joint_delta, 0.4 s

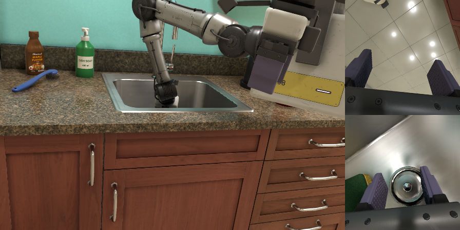R joints 5 106 -101 128 42 -51 29, -105 -555 863, -62 -27 -74, -40 91 0, 56. L joints 109 18 -88 84 -72 91 -16, 538 8 1235, 3 -14 -99, -99 -10 -2, 94. Torso joints 371. Base. Camera 1067 137 1342, -82 -46 -34, -52 85 10

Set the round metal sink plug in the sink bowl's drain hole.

R474649502556535559415500 B500500500
